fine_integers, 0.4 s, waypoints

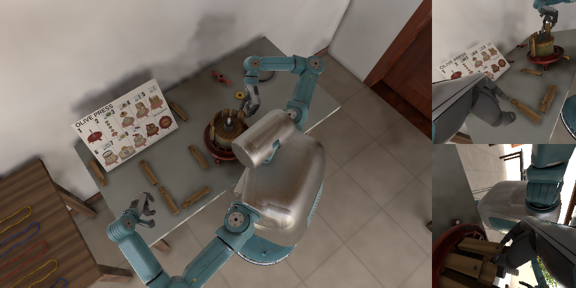R 333 -247 944, 26 60 -76, -90 43 3, 12, tips 14 28 124, 15 67 125, 6 45 63. L 460 321 947, -26 -22 -94, -64 77 0, 19, tips 15 -23 125, 15 -70 126, 7 -43 74. Base. Camera 114 457 2107, 20 -39 -90, -88 -48 1
33320,-24679,94388,-13221,21245,5248,1247,1437,2845,12440,1529,6671,12545,637,4514,6284,46043,32102,94709,9636,-26409,1685,1854,1464,-2327,12455,1501,-7034,12553,668,-4327,7383,0,0,0

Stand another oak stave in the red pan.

33520,-24610,93751,-13216,21249,5223,0,1467,3746,12240,1613,5837,12343,638,4525,6290,46044,32106,94708,9637,-26409,1686,1878,1478,-2308,12458,1496,-6960,12551,665,-4370,7329,4,18,-1
